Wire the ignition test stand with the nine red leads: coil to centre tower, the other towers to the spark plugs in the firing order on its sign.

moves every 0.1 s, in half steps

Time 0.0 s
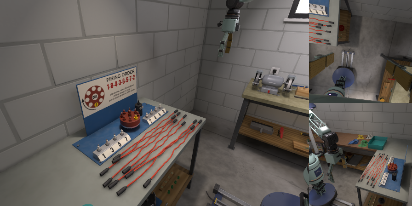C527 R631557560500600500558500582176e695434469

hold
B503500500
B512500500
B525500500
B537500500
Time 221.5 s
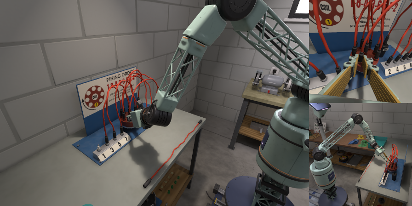C527 R468631457455551573585500553015e560484405

R498516501
R498504501
R500496500
R499492498
hold
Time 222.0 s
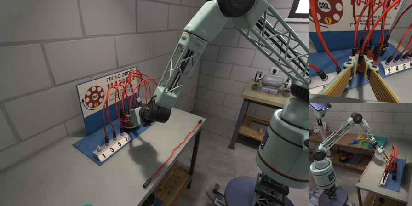C527 R468631457456555571585500553015e561481407

R499494498
R499500498
R499504498
R499506498
hold
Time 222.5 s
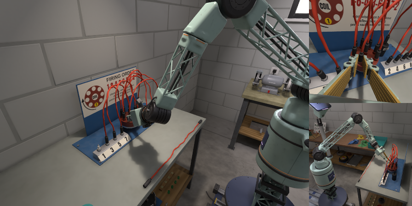C527 R468631457455553572585500553015e561482407

hold
R500500500500500500500
hold
hold
hold
R500500500500500500511
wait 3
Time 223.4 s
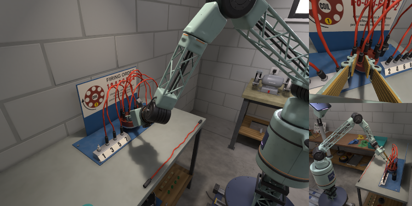C527 R468631457455554572585500553027e561482407

R503496493
R512480478497500499500
R523462462
R533446451495504496500
R533444448492510491500
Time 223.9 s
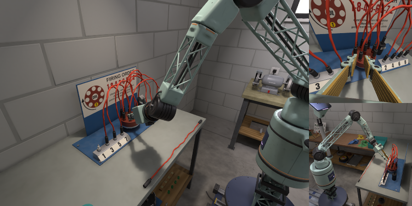C527 R473622448457556571585500552027e567475403

R532446454485520488500
R528462458476528485500
R525480461469530482500
R523498462464528480500
R519508459458526479500
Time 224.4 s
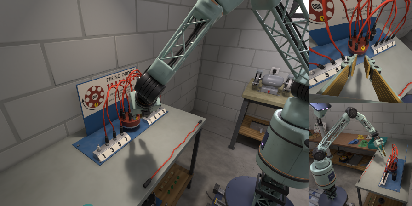C527 R481615437482577561595497531027e575465403

R516512461455522481500
R514516463453520482500
R513516465452518483500
R512516466449516487500
R513516468449516490500
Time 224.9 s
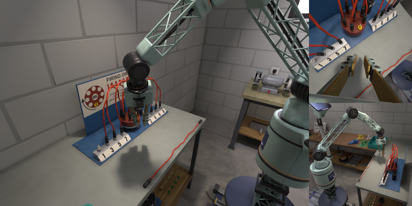C527 R485619427502596527598493516027e574463414

R514516470447516491500
R512516471445516492500
R513516473446516494500
R513518473446516497500
R515520471447518498500
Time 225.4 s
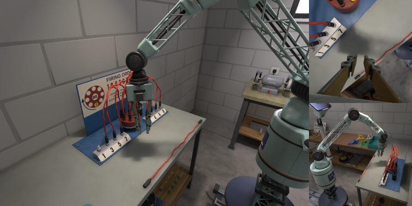C527 R489624419508598481600493505027e572464431

R516520473446520501500
R517522470447522503500
R518522472450524503500
R518524469453528504500
R518526469457530506500
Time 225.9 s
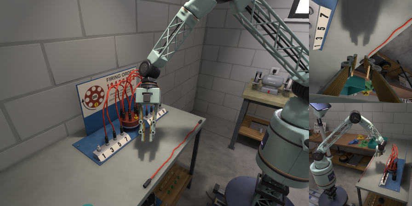C527 R494630410496582442599494485027e570468447

R520526468460532509500
R521526465465532508500
R522526464472532508500
R523526462479532508500
R524524459487532509500
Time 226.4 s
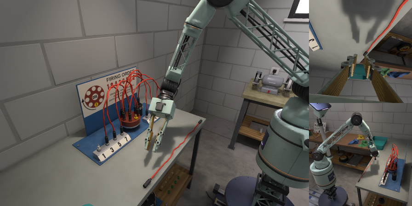C527 R500637400471564429591495458027e567472453

R523528457495530508500
R527532452502524506500
R529532448505518504500
R525530451506508501500
R517522460
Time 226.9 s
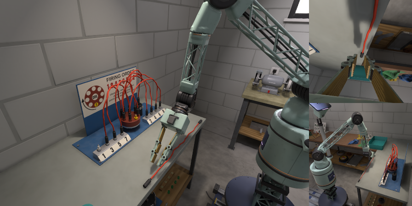C527 R507645387456564436582500443027e564474440

R509512480
hold
hold
hold
R485504481500500500500
